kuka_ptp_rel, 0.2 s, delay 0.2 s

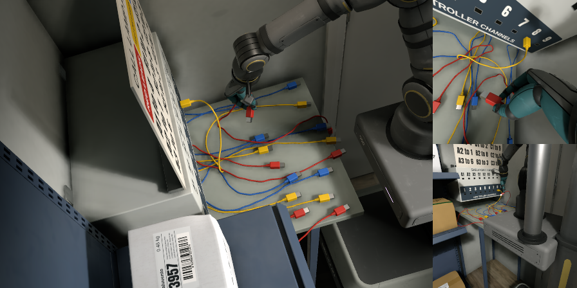R joints 70 21 53 109 -36 49 38, 424 -173 994, -33 14 -93, 72 -60 -35, 5, tips 12 27 104, 13 50 105, 5 38 53. Torso joints 578. Base. Camera 509 484 1883, 2 -55 -84, -96 23 -17

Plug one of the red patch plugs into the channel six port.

PTP_REL {A1 -5.44, A2 -2.23, A3 -4.05, A4 2.94, A5 -7.33, A6 -4.07, A7 20.28}
GRIP(0.0)
